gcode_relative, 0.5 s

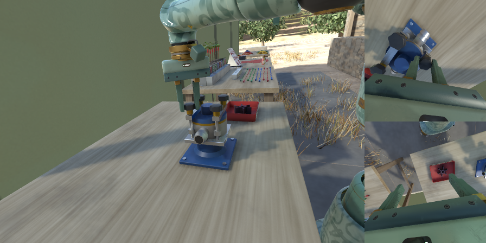R 399 -244 369, 0 0 -100, 0 100 0, 110. L 597 261 164, 0 0 -100, 86 51 0, 29. Base. Camera 401 707 309, 42 -84 -36, -91 -41 -11

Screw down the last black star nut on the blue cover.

T2 G91 G1 X0.0 Y0.0 Z0.0 A0.3 B-0.2 C-64.1 S0.9
